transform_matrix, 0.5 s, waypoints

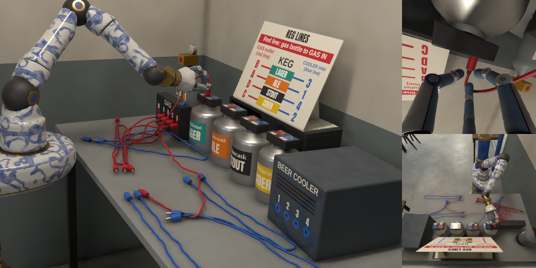R 727 38 1012, 94 26 -24, -21 95 22, 23, tips 0 -19 147, 17 9 147, -17 10 146. Base. Camera -203 -1610 1478, 46 82 -33, 88 -47 6
matrix: -0.284 -0.208 0.936 0.727 0.160 0.952 0.260 0.038 -0.945 0.224 -0.237 1.012; gripper: 0.023; thumb: 0.000 -0.019 0.147; index: 0.017 0.009 0.147; middle: -0.017 0.010 0.146
base: 0.000 0.000 0.000

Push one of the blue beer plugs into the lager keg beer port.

matrix: -0.283 -0.209 0.936 0.588 0.161 0.952 0.261 0.028 -0.945 0.225 -0.236 1.068; thumb: 0.000 -0.020 0.146; index: 0.017 0.010 0.146; middle: -0.017 0.010 0.147
